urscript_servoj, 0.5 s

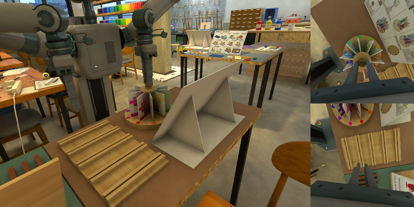R joints 128 60 -120 116 -73 85 -21, 515 -359 189, 0 0 -100, 95 -32 0, 18. L joints 124 9 -116 104 -59 66 150, 519 -28 177, 0 0 -100, 94 -35 0, 29. Torso joints 617. Base. Camera 1090 -546 431, -65 63 -43, 71 70 -6
servoj([2.2332, 1.0405, -2.1008, 2.0169, -1.2664, 1.4881, -0.3643]) # right
rq_move(220) # right
servoj([2.1624, 0.1616, -2.0244, 1.8125, -1.0375, 1.1493, 2.6114]) # left
rq_move(197) # left
set_torso([0.617])
set_base([0.000, 0.000, 0.0000])

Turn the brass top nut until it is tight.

servoj([2.2335, 1.0402, -2.1006, 2.0178, -1.2664, 1.4880, -0.3633]) # right
servoj([2.1581, 0.1652, -2.0182, 1.8138, -1.0417, 1.1557, 2.5833]) # left
rq_move(255) # left
set_base([0.000, 0.000, 0.0001])
